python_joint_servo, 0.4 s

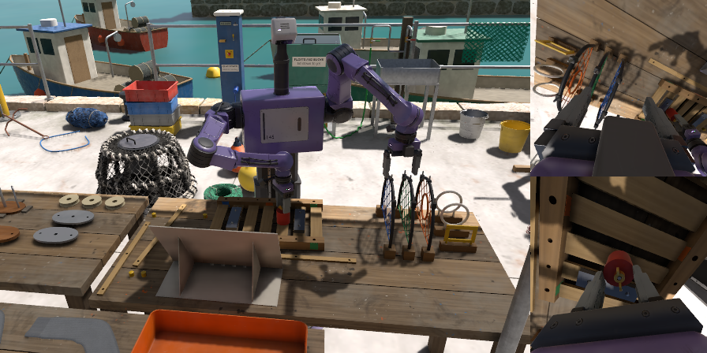R joints 86 23 66 131 44 87 157, 256 -27 99, 0 0 -100, -95 -32 0, 50. L joints 153 -13 -27 100 46 -74 -12, 490 351 347, 0 0 -100, 0 -100 0, 94. Torso joints 830. Base. Camera 1752 -261 1033, -88 10 -46, 12 99 -2
right.servo_j([1.499, 0.398, 1.148, 2.278, 0.768, 1.520, 2.747])
right.gripper.move(0.050)
left.servo_j([2.669, -0.224, -0.474, 1.750, 0.804, -1.283, -0.211])
left.gripper.move(0.094)
torso.move(0.830)
base.move(0.000, 0.000, 0.000)

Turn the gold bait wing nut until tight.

right.servo_j([1.567, 0.371, 1.103, 2.279, 0.831, 1.447, 2.410])
left.servo_j([2.668, -0.222, -0.474, 1.748, 0.804, -1.283, -0.212])
